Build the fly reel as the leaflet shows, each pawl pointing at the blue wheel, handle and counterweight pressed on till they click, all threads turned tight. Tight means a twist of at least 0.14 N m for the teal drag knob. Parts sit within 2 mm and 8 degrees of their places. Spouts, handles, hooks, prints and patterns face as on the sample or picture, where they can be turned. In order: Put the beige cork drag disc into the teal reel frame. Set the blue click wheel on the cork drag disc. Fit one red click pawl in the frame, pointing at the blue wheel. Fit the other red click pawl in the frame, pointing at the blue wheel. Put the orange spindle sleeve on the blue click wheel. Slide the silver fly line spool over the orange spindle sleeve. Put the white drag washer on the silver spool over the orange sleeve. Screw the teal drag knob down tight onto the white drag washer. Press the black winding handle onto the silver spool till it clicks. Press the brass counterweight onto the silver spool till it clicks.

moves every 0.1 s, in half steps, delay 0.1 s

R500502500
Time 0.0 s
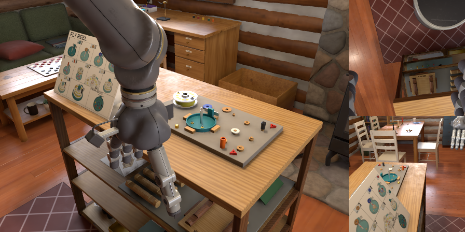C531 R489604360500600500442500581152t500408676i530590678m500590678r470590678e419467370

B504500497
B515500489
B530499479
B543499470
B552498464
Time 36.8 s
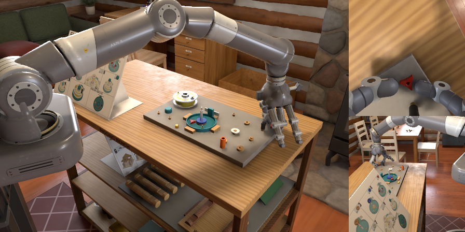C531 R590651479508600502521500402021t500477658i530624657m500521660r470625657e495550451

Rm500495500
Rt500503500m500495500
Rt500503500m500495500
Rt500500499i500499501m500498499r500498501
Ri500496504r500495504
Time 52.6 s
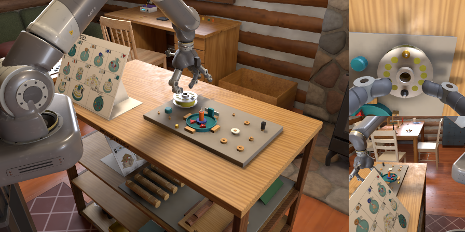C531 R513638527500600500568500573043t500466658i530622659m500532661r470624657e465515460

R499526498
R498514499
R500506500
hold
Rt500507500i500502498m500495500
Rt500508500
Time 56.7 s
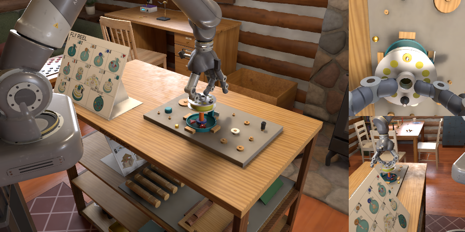C531 R527624486500600500567500574023t500475658i530600674m500521660r470600674e465498436

hold
R502504501
R502508501500498500500
R500518500
R498526499
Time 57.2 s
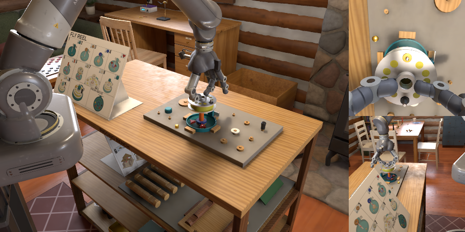C531 R527624486500600500567500574023t500475658i530600674m500521660r470600674e466498436

R498526499
R500524500
R500524500
R500526500
R500532500
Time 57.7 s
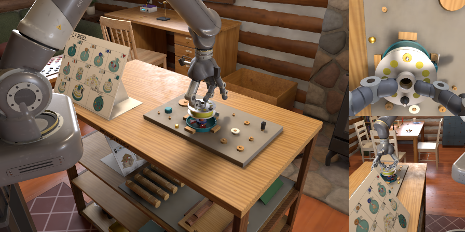C531 R527632486500600500567500574023t500475658i530600674m500521660r470600674e469501438

R500536500
R500532500
R500520500
R501508498
hold
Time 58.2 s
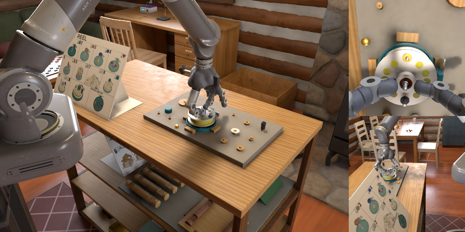C531 R527639487500600500567500574023t500475658i530600674m500521660r470600674e471504440

R500502500
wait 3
Rt500502499m500498499
Rt500499500m500499500
Rt500498500m500502500
Rt500497500m500503500
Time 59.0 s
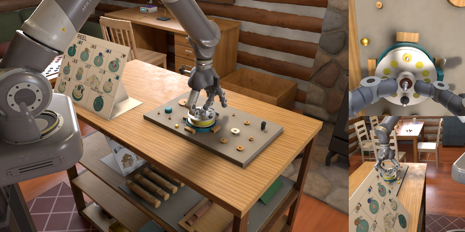C531 R527639486500600500567500574023t500474658i530600674m500520660r470600674e471504440

Rt500495500m500505500
Rt500493500i500511494m500509500r500511493
Rt500495500i500516490r500516490
Ri500517488r500516489
Ri500514489r500514489
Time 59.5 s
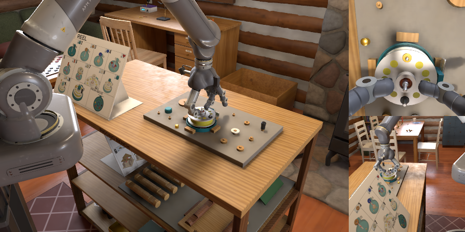C531 R527639486500600500567500574037t500469658i530609669m500528660r470608669e471504440

Ri500510492r500510492
hold
Rr500504497
R501492498i500502499
R502474499
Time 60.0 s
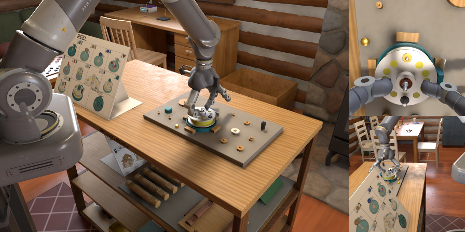C531 R527639486500600500567500574040t500467658i530624658m500531660r470624657e471504440

R515468491500490500500
R539476479500474500500
R561496466500462500500
R578520457502452501500
R583534454502446501500
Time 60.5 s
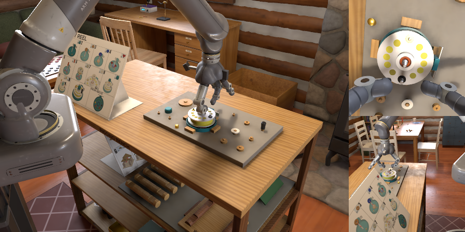C531 R537634481500600500548500587040t500467658i530625657m500531660r470625657e477505433

R583540454500446500500
R570536463500454500500
R550530474501466498500
R529520485501480498500
R510510494
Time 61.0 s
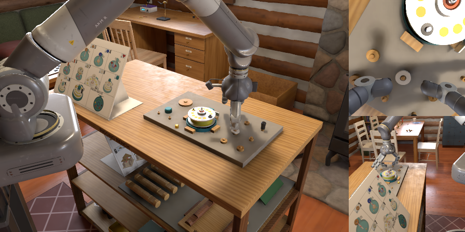C531 R555642471500600500509500600040t500467658i530625657m500531660r470625657e489516427

hold
hold
hold
R501518498
R500532500
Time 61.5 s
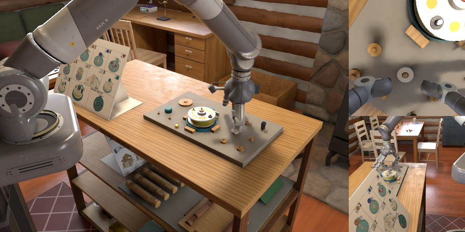C531 R555643470500600500507500600040t500467658i530625657m500531660r470625657e489516427

R500534500
R500526500
hold
hold
R500502500
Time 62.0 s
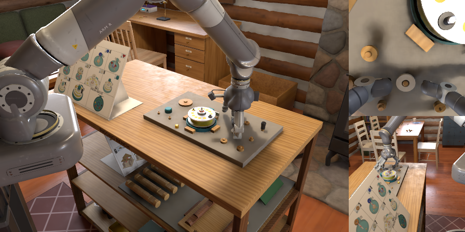C531 R555650470500600500507500600040t500467658i530625657m500531660r470625657e491519428

Rt500505500m500496500
Rt500506500m500495500
Rm500495500
Rt500504500m500495500
Rm500495500
Rt500502500m500495500
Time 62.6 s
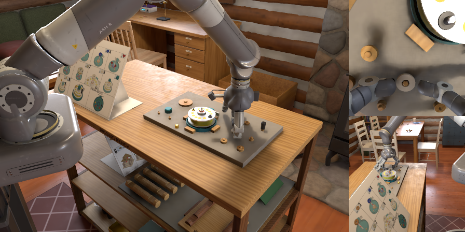C531 R555650470500600500507500600028t500473658i530625657m500525660r470625657e491519428

Rt500503500m500495500
Rt500504500m500495500
Rm500495500
Rt500501499m500499500
Ri500498502m500498499r500499501
